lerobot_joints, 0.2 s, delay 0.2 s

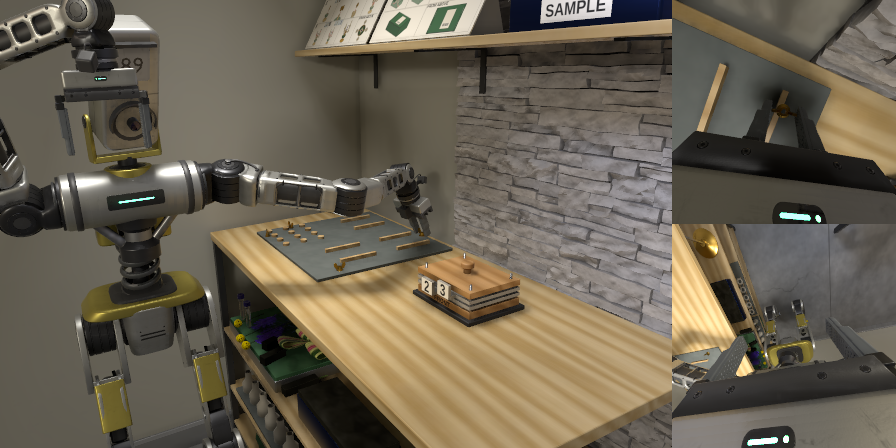R joints 157 13 -115 74 -27 105 -125, 337 -52 452, 0 0 -100, 0 -100 0, 110. L joints 71 57 100 66 -68 -69 -25, 35 818 60, -7 40 -91, 99 17 0, 33. Torso joints 405. Base. Camera 1311 -124 571, -85 43 -29, 46 89 -4
{"right_j1.pos": 157.1, "right_j2.pos": 12.7, "right_j3.pos": -115.2, "right_j4.pos": 74.0, "right_j5.pos": -27.0, "right_j6.pos": 105.3, "right_j7.pos": -125.2, "right_grip.pos": 100, "left_j1.pos": 71.0, "left_j2.pos": 56.6, "left_j3.pos": 99.8, "left_j4.pos": 65.6, "left_j5.pos": -67.9, "left_j6.pos": -69.2, "left_j7.pos": -25.0, "left_grip.pos": 30, "t1.pos": 405.5, "forward.pos": 0.0, "left.pos": 0.0, "turn_left.pos": 0.0}

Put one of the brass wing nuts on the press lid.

{"right_j1.pos": 157.1, "right_j2.pos": 12.7, "right_j3.pos": -115.2, "right_j4.pos": 74.1, "right_j5.pos": -27.0, "right_j6.pos": 105.3, "right_j7.pos": -125.1, "right_grip.pos": 100, "left_j1.pos": 74.0, "left_j2.pos": 40.7, "left_j3.pos": 98.1, "left_j4.pos": 93.5, "left_j5.pos": -64.0, "left_j6.pos": -73.6, "left_j7.pos": -36.7, "left_grip.pos": 0, "t1.pos": 405.6, "forward.pos": 0.0, "left.pos": 0.0, "turn_left.pos": 0.0}
